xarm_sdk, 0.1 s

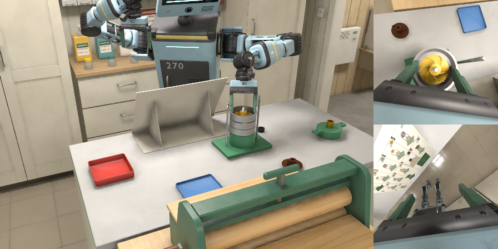R 403 -160 397, 0 0 -100, 0 -100 0, 110. L 554 332 175, 50 5 -87, 13 -99 1, 82. Base. Camera 1927 348 794, -88 -16 -45, -18 98 -2
right.set_servo_cartesian([403.0, -159.6, 397.3, -179.8, 0.0, -0.1])
right.set_gripper_position(850)
left.set_servo_cartesian([553.5, 331.9, 174.7, 179.1, -30.0, 8.1])
left.set_gripper_position(637)
base.move(0.0, 0.0, 0.0)

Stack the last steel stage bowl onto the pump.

right.set_servo_cartesian([402.3, -160.0, 397.6, -179.8, 0.0, -0.1])
left.set_servo_cartesian([552.6, 331.5, 173.7, 179.1, -30.2, 8.1])
left.set_gripper_position(708)
base.move(0.0, 0.1, 0.0)
